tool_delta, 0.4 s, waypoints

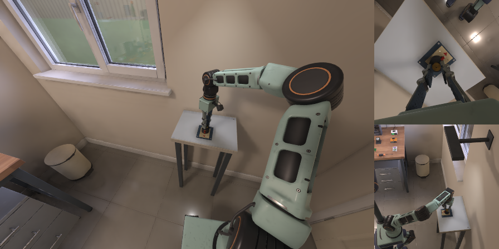R 114 509 551, 1 100 0, -68 1 -73, 24. Base. Camera 584, 0 68 73, 100 0 0

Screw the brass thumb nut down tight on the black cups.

R500500500501500500512 B500500500
